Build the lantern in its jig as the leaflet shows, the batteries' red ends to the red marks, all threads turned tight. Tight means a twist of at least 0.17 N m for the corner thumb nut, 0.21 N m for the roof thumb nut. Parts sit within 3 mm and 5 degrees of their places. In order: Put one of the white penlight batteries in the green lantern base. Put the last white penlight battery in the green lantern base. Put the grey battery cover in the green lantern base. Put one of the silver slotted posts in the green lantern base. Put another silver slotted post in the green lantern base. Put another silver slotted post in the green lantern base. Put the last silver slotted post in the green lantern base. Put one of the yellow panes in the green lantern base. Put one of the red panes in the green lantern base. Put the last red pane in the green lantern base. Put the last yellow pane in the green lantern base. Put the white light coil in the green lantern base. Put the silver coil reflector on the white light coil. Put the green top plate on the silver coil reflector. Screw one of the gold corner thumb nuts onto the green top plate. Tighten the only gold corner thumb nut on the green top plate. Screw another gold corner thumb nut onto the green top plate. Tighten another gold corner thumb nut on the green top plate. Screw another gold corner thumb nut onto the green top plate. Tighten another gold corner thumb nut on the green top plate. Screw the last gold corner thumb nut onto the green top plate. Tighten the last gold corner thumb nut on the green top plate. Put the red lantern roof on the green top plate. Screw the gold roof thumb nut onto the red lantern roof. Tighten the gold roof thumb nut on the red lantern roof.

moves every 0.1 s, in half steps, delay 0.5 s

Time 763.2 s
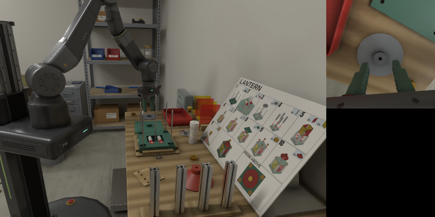C519 R485594513500600500424500435037e439456495

hold
hold
R499500499501500499493
hold
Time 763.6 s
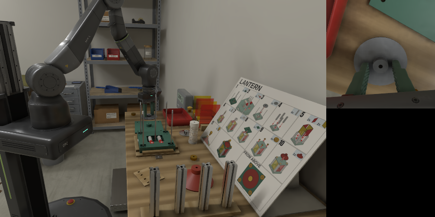C519 R485600513500600499424499435022e443460498

hold
R499474496
R500446492500500500504
R501424473500504500500
R505414452500510500500
R508418426501514501500
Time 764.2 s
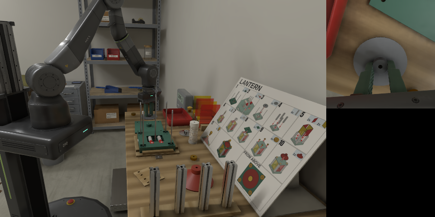C519 R485600513500600500424500435021e443460498

R511428409501518501500
R514434404500520500500
R512434402500518500500
R511436401500518500500
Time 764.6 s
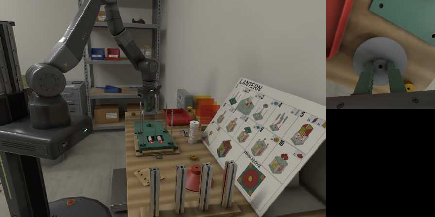C519 R486590511500600500423500436021e438454492

R511436401501520501500
R512434402501520501500
R515434402500518500500
R515436402499518501500
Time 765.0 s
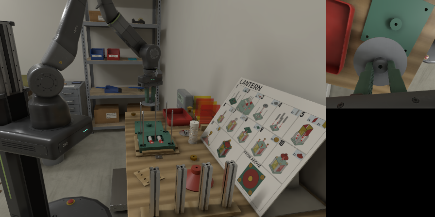C519 R488573493500600501415501447021e430444475

R512436402499520501500
R514436407500518500500
R511442412500516500500
R511452426500514500500
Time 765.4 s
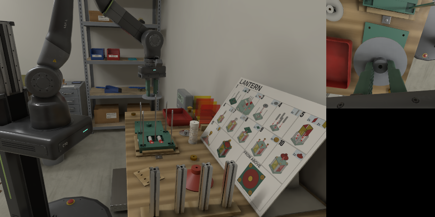C519 R492557469500600503408501461021e421438460

R508468443500512500500
R504498465500508500500
R501524482
R501536493
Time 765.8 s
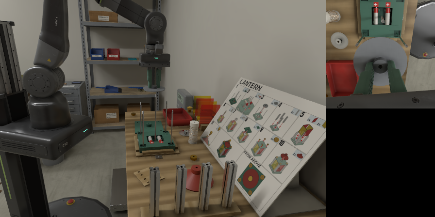C519 R494545450500600504404501473021e417436454

R500532500
R497520500
hold
hold
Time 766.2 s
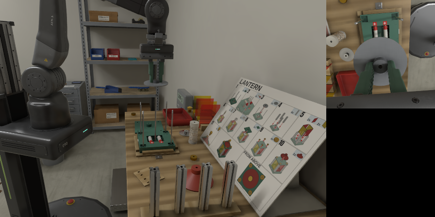C519 R496539437500600505402501482021e417436450

hold
hold
R499508501500500503500
R499518501
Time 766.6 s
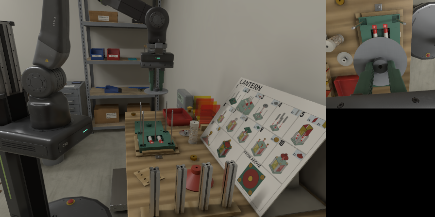C519 R497545437500600504402500482021e420437450

R500520500
R500518497
R497518497
R499516499
R499508499
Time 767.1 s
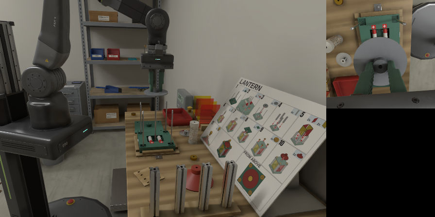C519 R496547437499600504402499482021e421437450

R499502499
hold
hold
R499502501518502504508
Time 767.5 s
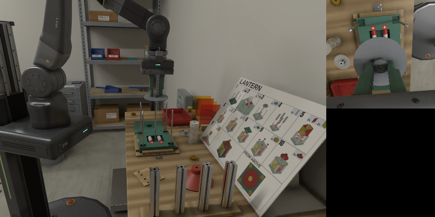C519 R497551436498600504402499482021e424438450

R499506504538502507500
R499504504551500508500
R499502504557500511500
R497502503558500510500
R499500501558500510508
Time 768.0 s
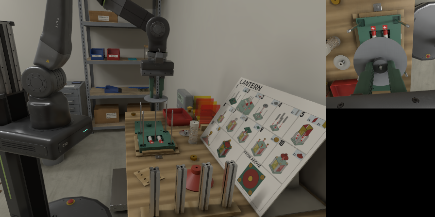C519 R497552436498600504402499482021e424439450

R499500501558500510500
R499500501559500511500
R499500501557502511500
R499498501554502511500
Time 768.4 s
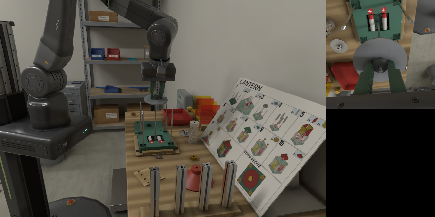C519 R496552437492592538402499482022e432442442

R499498501544500507500
R499502501530500504500
R499510501504500501500
R499524501486500497500
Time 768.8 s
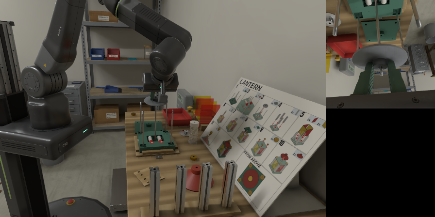C519 R497553437485561578402499482022e448454426

R497546503484500496500
R497568500
R499580501
R499582501
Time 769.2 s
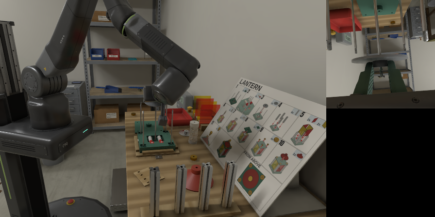C519 R497553437483537591402499482022e455461419

R497582500
R497580500
R497568500
R499552501
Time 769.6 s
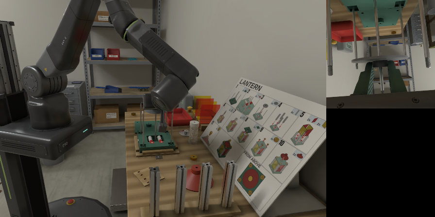C519 R496563437483544588402499482022e458463419

R499534501
R499520501500500500511
R497510500
R497504500
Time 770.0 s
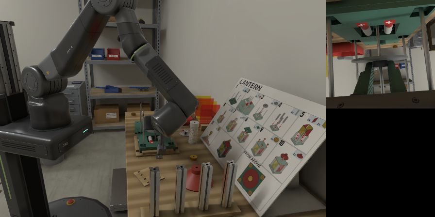C519 R496581437483544588402499482022e467475415

R499502501
hold
hold
hold
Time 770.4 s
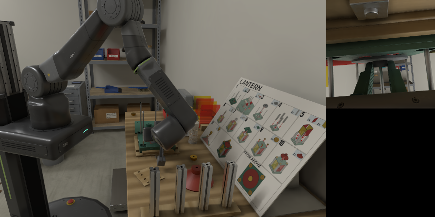C519 R496590437483544588402499482022e471481413

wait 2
R499474496497500500500
R501450487493500499503
R505442463483500497503
R511446435475500497503
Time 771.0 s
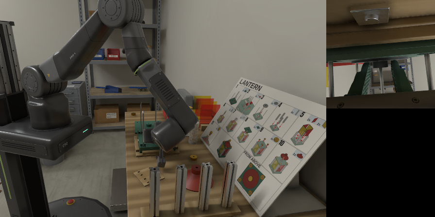C519 R496590437483543589402499482033e472482413

R517454407466500494503
R521460391460500492500
R522462384456500490500
R522462381455500492500
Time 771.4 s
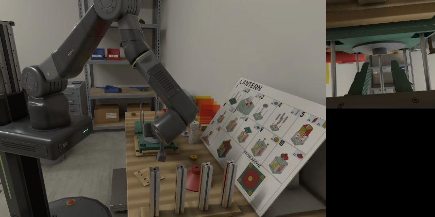C519 R497582433484549586402499482033e466474414

R521460380455500492500
R522460381455498492500
R522460381455498492500
R524460380455500492500
